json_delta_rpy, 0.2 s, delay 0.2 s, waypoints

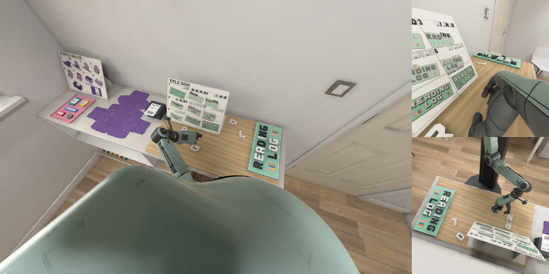R 392 433 67, 42 27 -86, 56 -83 1, 26, tips 22 25 129, 22 88 131, 8 52 89, -13 49 79. Base. Head 41 58. Camera 82 45 843, 40 34 -85, 65 -76 0

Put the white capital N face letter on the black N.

{"arm": {"position": {"x": -31.7, "y": 59.9, "z": -11.1}, "rotation": {"roll": 0.0, "pitch": 0.7, "yaw": -7.0}, "thumb": {"thumb_x": 0.0, "thumb_y": -0.2, "thumb_z": 0.0}, "middle": {"middle_x": 0.0, "middle_y": 0.2, "middle_z": -0.7}, "ring": {"ring_x": 0.0, "ring_y": 0.0, "ring_z": 0.1}}, "base": {"forward": 0.8, "left": -0.1, "turn_left": 0.0}, "head": {"pan": -0.3, "tilt": -0.1}}
